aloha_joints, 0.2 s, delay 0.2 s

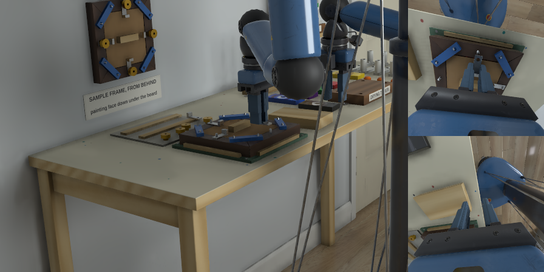R joints -26 -28 135 0 -107 -74, 239 -140 85, 0 0 -100, -99 -17 0, 32. L joints -30 -20 127 0 -107 39, 278 101 72, 0 0 -100, -16 99 0, 15. Torso joints 726. Base. Camera -863 1221 500, 74 -61 -28, -65 -76 -6
[-0.523, -0.342, 2.214, 0.002, -1.869, 0.687, 0.16, -0.447, -0.491, 2.352, -0.002, -1.861, -1.294, 0.34, 0.726, 0.000, 0.000, 0.000]

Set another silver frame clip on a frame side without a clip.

[-0.543, -0.351, 2.218, 0.001, -1.864, 0.708, 0.00, -0.447, -0.491, 2.352, -0.002, -1.861, -1.294, 0.34, 0.726, 0.000, 0.000, 0.000]
